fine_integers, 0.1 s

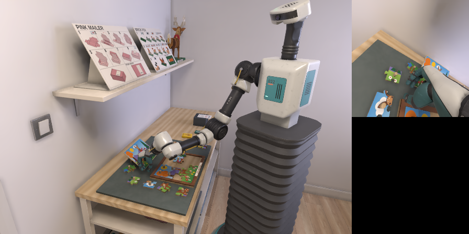R 493 -415 72, -2 -2 -100, 30 -95 1, 21, tips 15 29 124, 24 65 125, 6 65 125, -10 40 66, -22 39 59. Base. Camera 1018 426 742, -61 -71 -36, -76 65 1
49267,-41471,7227,30865,4804,-391,2112,1480,2866,12420,2388,6464,12531,644,6491,12547,-993,4009,6600,-2157,3948,5940,0,0,0

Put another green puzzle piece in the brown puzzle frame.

52694,-42725,7163,29631,10310,-82,2117,1496,2821,12400,2391,6535,12546,646,6518,12510,-996,4010,6621,-2136,3948,5942,-5,-3,0
